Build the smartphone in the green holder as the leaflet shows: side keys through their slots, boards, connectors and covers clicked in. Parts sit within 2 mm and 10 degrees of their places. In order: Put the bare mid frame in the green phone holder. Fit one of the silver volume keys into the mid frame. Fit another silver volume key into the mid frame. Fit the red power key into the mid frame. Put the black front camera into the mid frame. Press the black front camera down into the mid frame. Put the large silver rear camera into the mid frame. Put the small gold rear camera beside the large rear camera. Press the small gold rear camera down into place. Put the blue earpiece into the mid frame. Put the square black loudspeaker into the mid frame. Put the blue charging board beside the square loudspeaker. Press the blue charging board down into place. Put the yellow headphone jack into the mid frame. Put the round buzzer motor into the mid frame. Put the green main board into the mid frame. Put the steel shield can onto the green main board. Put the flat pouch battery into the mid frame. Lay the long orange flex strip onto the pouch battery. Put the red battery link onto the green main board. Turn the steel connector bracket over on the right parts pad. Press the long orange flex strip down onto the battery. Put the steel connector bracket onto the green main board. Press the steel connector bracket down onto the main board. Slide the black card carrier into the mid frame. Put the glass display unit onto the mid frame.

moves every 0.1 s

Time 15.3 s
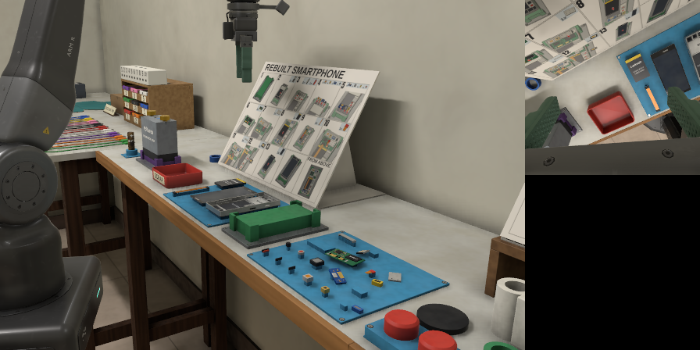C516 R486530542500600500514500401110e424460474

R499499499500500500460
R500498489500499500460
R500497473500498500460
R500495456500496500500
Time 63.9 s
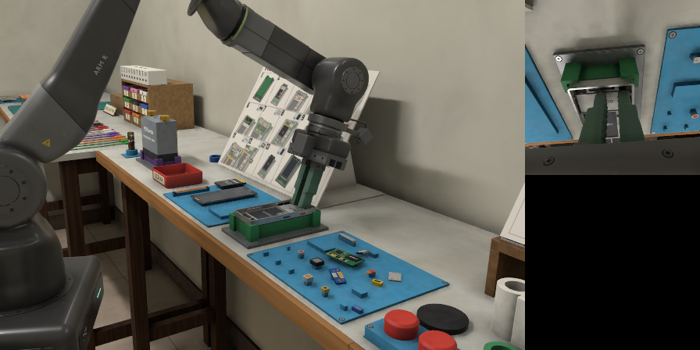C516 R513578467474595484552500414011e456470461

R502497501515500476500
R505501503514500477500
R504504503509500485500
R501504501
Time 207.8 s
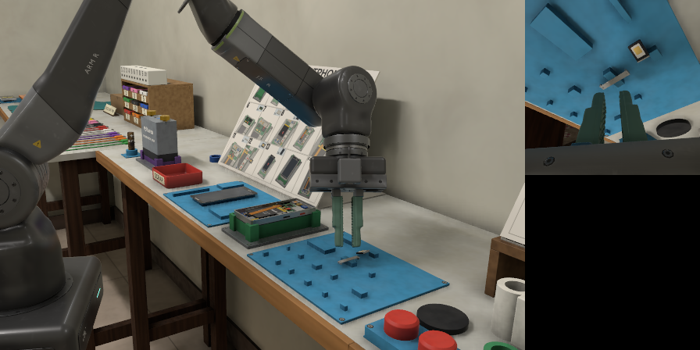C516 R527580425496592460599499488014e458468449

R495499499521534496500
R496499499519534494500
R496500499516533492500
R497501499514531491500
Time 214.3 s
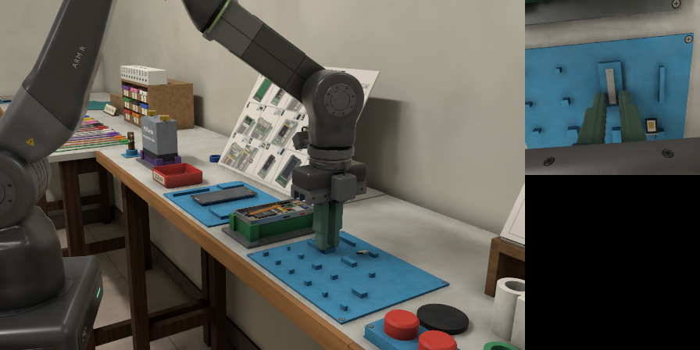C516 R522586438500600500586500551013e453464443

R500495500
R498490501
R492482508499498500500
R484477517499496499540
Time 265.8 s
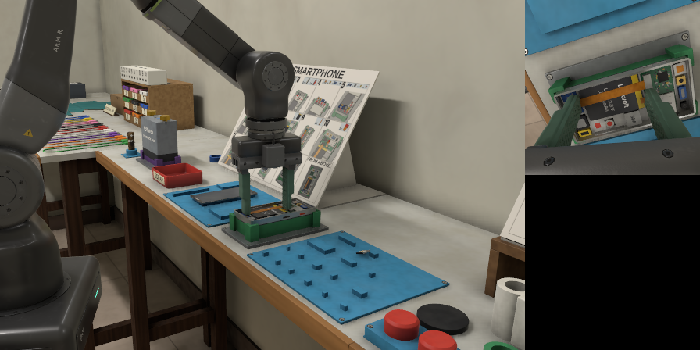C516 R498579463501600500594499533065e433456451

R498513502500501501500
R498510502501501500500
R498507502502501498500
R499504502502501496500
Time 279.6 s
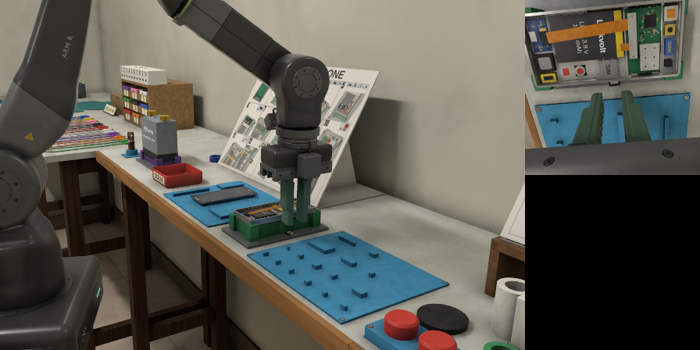C516 R510580452498600504586500551018e442459447

hold
R499500500
R499500500500500500482
hold
R499499500
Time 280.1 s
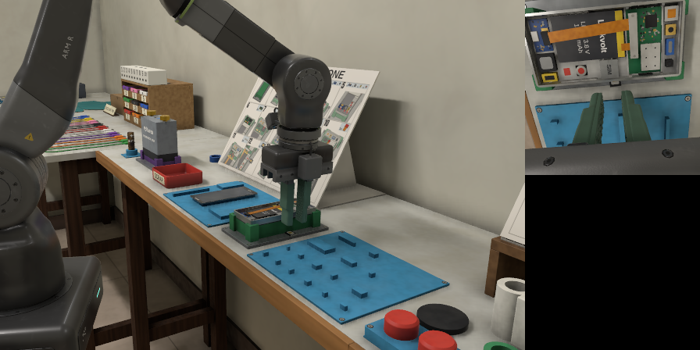C516 R509580452497600505586500551018e443459447

hold
hold
hold
hold
R497499504
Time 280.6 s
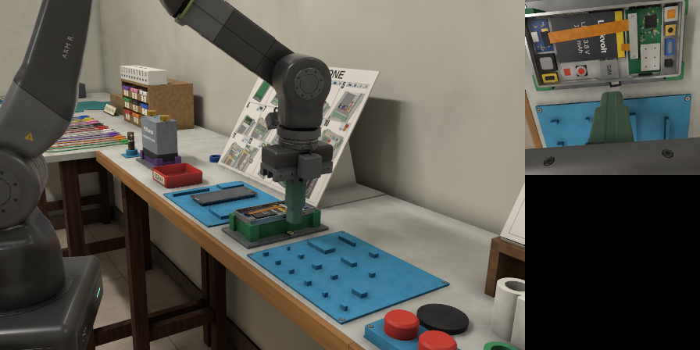C516 R509580452497600505586500551000e442459447

R495499507
R494500507
R495500504
R498500502
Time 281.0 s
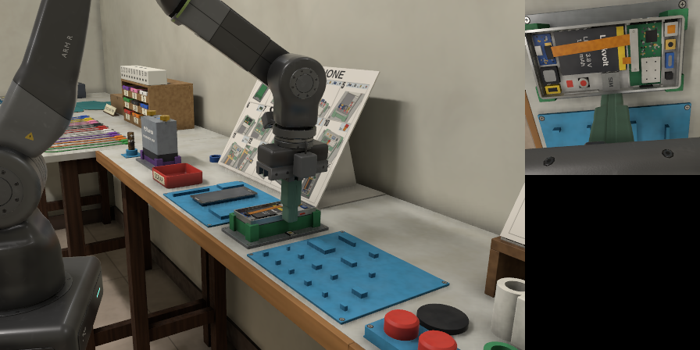C516 R508580454497600505586500551000e441459448

R500500502
R498500504
R496500505
hold
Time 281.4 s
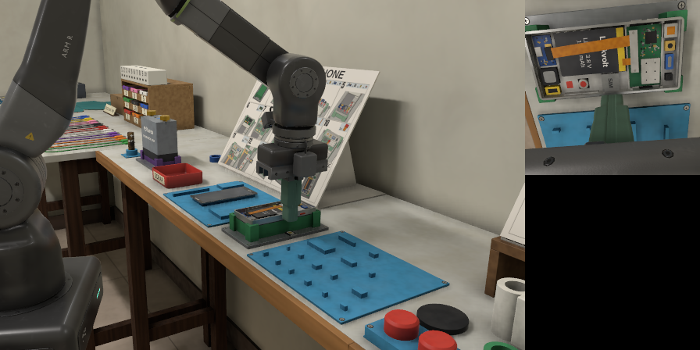C516 R508580455498600504586500551000e441459448

hold
R497500502
R498501500
R499500500
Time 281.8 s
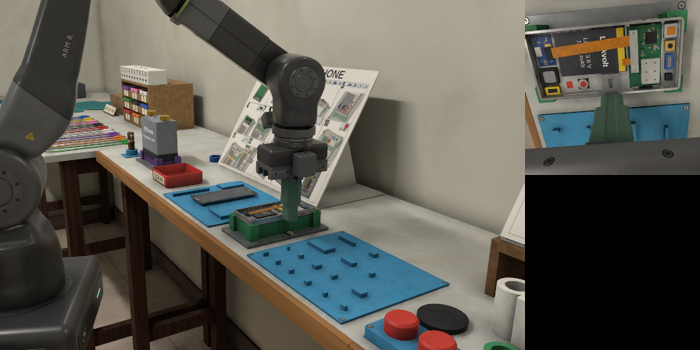C516 R508580454498600504586500551000e441459448

hold
hold
hold
R500500498
R502500495500499500520
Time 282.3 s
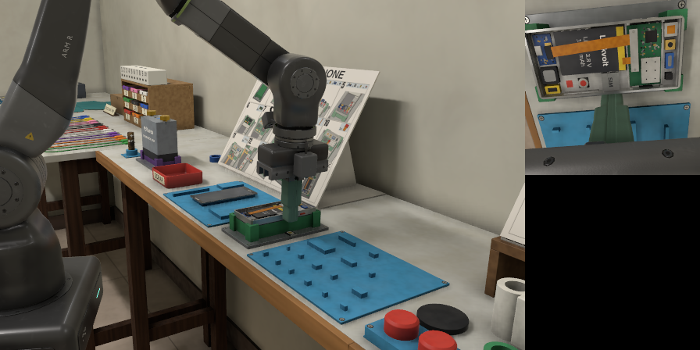C516 R508580454497600504586500551000e441459448

R505502495498497498500
R506504496496495497500
R503506498
R500506500499499499500
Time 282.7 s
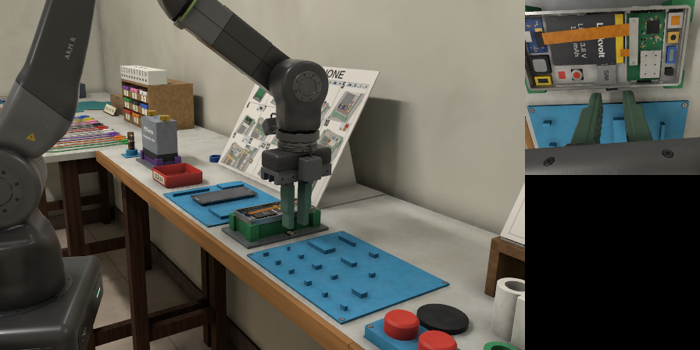C516 R510583453500600501583500555020e443460448

R499504500
hold
hold
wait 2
R499504500
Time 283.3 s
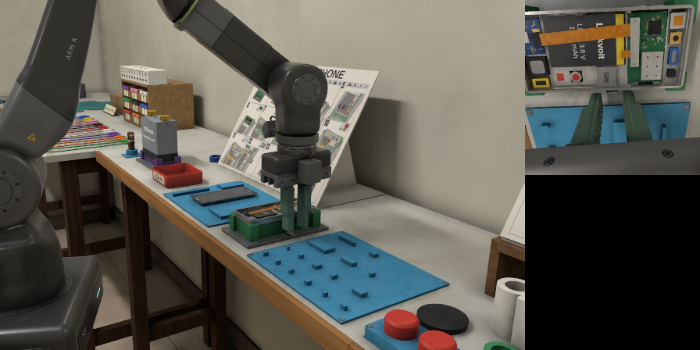C516 R510584453500600500583500555020e444460449

R499508500500501500500
R499508500
R499506500
R499503500
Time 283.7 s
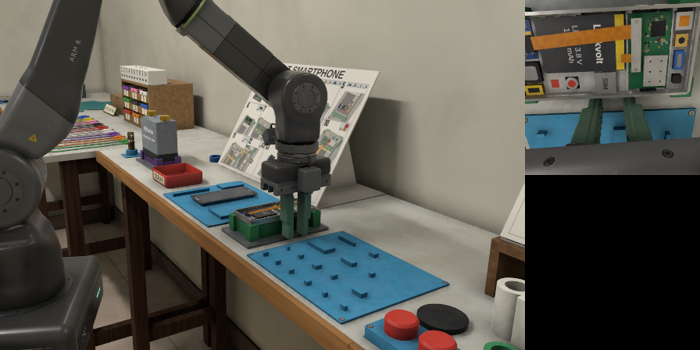C516 R510587453500600500584500555020e446461449

R499501500
hold
R499500499500500500490
hold
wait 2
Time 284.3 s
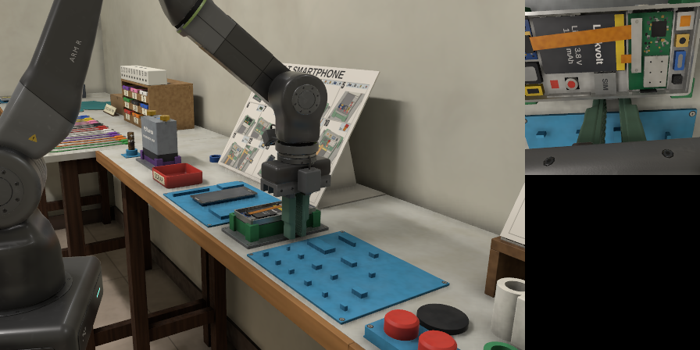C516 R510587453500600500584500555013e446461449

hold
hold
R499500500500500500497
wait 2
R500497499
R500494498500499500500
R500488496500496500500
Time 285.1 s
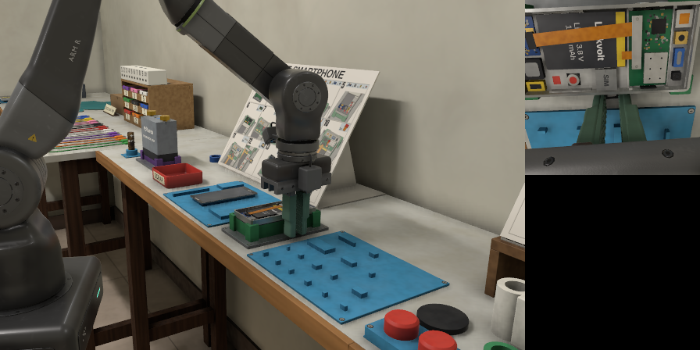C516 R510586452500600500583500556013e446461449

R499484496500494500500
R498485498500494500500
R499489500500495500500
R499494501500497500500
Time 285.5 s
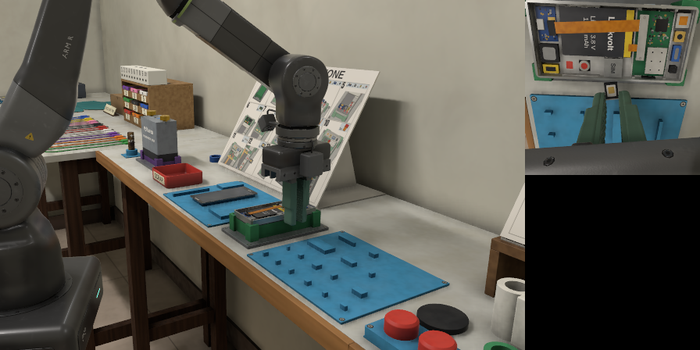C516 R510580451500600500578500562013e442459448

hold
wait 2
R499500501
R498500502
hold
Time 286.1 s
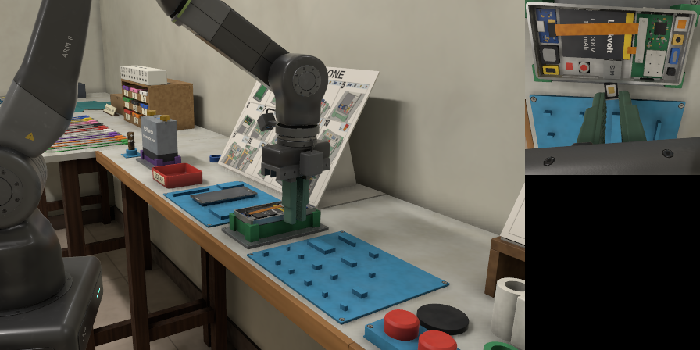C516 R510580452500600500578500563013e441459448

R498499501
hold
R499500500
R500501500
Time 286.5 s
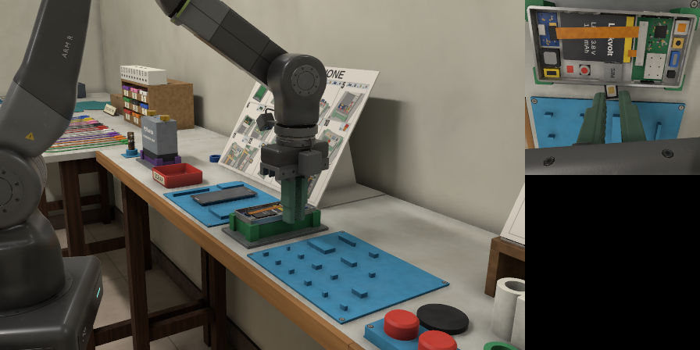C516 R509580453500600500578500563013e441459448

hold
R499500501
hold
R499499501
